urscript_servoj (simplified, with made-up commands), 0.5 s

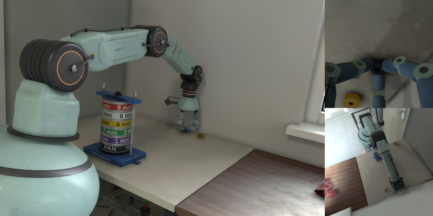R joints 6 64 43 1 63 1, 659 -67 765, 1 0 -100, 99 -12 1, 13, tips 0 -17 145, 12 7 143, -11 6 143. Torso joints 227. Base. Camera -576 -576 1168, 87 44 -23, 47 -88 10
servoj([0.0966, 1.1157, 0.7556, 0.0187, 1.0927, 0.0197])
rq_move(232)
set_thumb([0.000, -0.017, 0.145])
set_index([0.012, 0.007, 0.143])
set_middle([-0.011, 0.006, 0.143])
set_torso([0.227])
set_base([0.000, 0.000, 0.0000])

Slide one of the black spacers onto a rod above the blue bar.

servoj([0.0968, 1.1049, 0.7602, 0.0187, 1.0989, 0.0197])
rq_move(255)
set_thumb([0.000, -0.010, 0.142])
set_index([0.004, 0.003, 0.140])
set_middle([-0.003, 0.001, 0.139])
